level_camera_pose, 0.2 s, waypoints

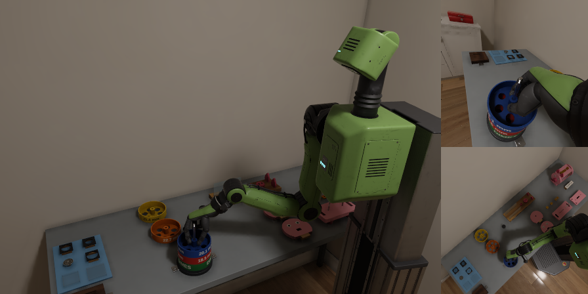R -70 804 946, -13 93 -34, -95 -2 32, 16, tips 15 32 125, 23 63 125, 6 62 125, -10 43 56. Base. Camera 904, 1 43 90, 100 -2 0
R482701487487593466405498532016t500500500i500500500m500500500r500500500 B500500500

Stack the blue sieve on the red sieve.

R482701487486593467405498532021t500498500i500502500m500503500r500499501
